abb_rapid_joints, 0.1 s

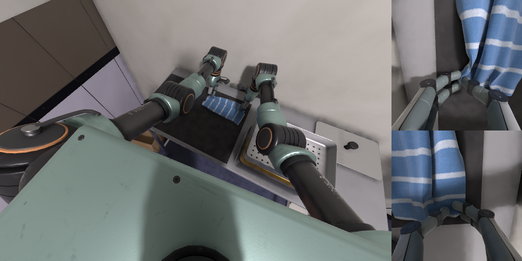R joints 53 -17 38 -8 -90 19, 648 -60 820, 2 4 -100, 99 -10 2, 12, tips 0 -22 144, 12 0 145, -12 14 146. L joints 58 -9 31 -5 -87 2, 677 143 820, 4 0 -100, -99 10 -4, 0, tips 0 16 144, 12 0 145, -12 2 145. Torso joints 685. Base. Camera 112 24 1426, 42 17 -89, 37 -93 0
T_ROB_R: MoveAbsJ [53.0,-16.6,37.9,-8.1,-90.2,19.1], vmax, fine, tool0;
T_ROB_R: g_MoveTo 12.4;
T_ROB_R: Set_thumb [0.0,-22.3,144.0];
T_ROB_R: Set_index [11.5,0.3,144.8];
T_ROB_R: Set_middle [-11.5,14.0,146.1];
T_ROB_L: MoveAbsJ [57.6,-8.9,31.2,-4.9,-86.7,1.9], vmax, fine, tool0;
T_ROB_L: g_MoveTo 0.0;
T_ROB_L: Set_thumb [0.0,15.5,143.8];
T_ROB_L: Set_index [11.5,-0.1,145.2];
T_ROB_L: Set_middle [-11.5,2.2,144.9];
Set_torso [685.1];
Set_base [0.0,0.0,0.0];

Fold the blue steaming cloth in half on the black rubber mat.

T_ROB_R: MoveAbsJ [53.1,-16.5,37.7,-7.6,-90.6,19.1], vmax, fine, tool0;
T_ROB_R: g_MoveTo 0.0;
T_ROB_R: Set_thumb [0.0,2.7,133.0];
T_ROB_R: Set_index [11.5,-16.7,134.8];
T_ROB_R: Set_middle [-11.5,-9.0,136.1];
T_ROB_L: MoveAbsJ [55.9,-8.9,34.4,-4.9,-87.6,1.6], vmax, fine, tool0;
T_ROB_L: g_MoveTo 0.2;
T_ROB_L: Set_thumb [0.0,-8.6,131.3];
T_ROB_L: Set_index [11.5,18.9,134.3];
T_ROB_L: Set_middle [-11.5,19.1,134.6];
Set_base [-0.1,0.0,0.0];
